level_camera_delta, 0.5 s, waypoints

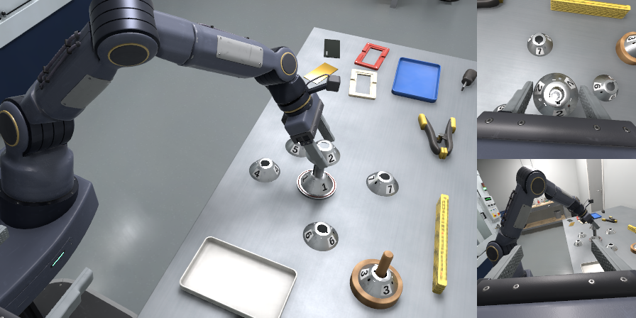R -230 467 295, 38 7 92, 91 16 -39, 110. L 194 680 706, 54 83 -17, -30 0 -95, 74. Camera 798, 1 71 70, 100 -1 0

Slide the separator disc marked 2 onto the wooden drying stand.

R500500499500500500500 L530450407500509500498
